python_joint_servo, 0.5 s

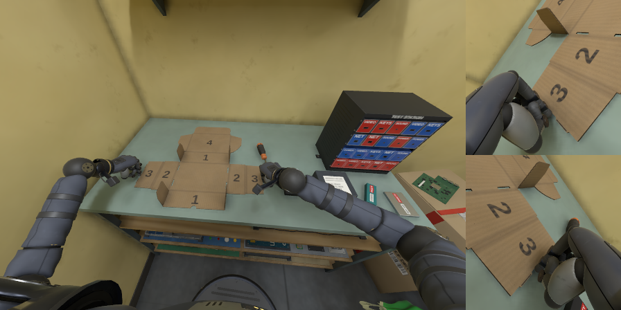R joints 46 37 -68 112 21 -66 45, 532 -79 13, 16 -3 -99, 89 43 13, 0, tips 21 44 81, 17 47 124, 6 44 74, -10 40 66, -22 39 59. L joints -2 44 19 97 61 -64 -32, 500 480 14, 16 5 -99, -93 34 -14, 0, tips 21 -44 81, 17 -47 124, 6 -43 74, -10 -40 66, -22 -39 59. Torso joints 708. Base. Head 7 46. Camera 130 10 571, 69 8 -72, 12 -99 0
right.servo_j([0.807, 0.645, -1.189, 1.952, 0.371, -1.150, 0.788])
right.gripper.move(0.000)
right.move_thumb(0.021, 0.044, 0.081)
right.move_index(0.017, 0.047, 0.124)
right.move_middle(0.006, 0.044, 0.074)
right.move_ring(-0.010, 0.040, 0.066)
right.move_little(-0.022, 0.039, 0.059)
left.servo_j([-0.039, 0.763, 0.329, 1.686, 1.070, -1.113, -0.562])
left.gripper.move(0.000)
left.move_thumb(0.021, -0.044, 0.081)
left.move_index(0.017, -0.047, 0.124)
left.move_middle(0.006, -0.043, 0.074)
left.move_ring(-0.010, -0.040, 0.066)
left.move_little(-0.022, -0.039, 0.059)
torso.move(0.708)
base.move(0.000, 0.000, 0.000)
head.move(0.120, 0.800)

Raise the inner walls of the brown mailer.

right.servo_j([0.745, 0.719, -1.113, 1.968, 0.450, -0.954, 0.828])
right.move_thumb(0.022, 0.045, 0.080)
right.move_index(0.017, 0.049, 0.125)
right.move_ring(-0.010, 0.040, 0.067)
left.servo_j([-0.008, 0.752, 0.384, 1.596, 1.257, -1.165, -0.596])
left.move_index(0.017, -0.049, 0.124)
left.move_middle(0.006, -0.043, 0.075)
left.move_little(-0.022, -0.039, 0.060)
base.move(0.000, 0.000, -0.001)
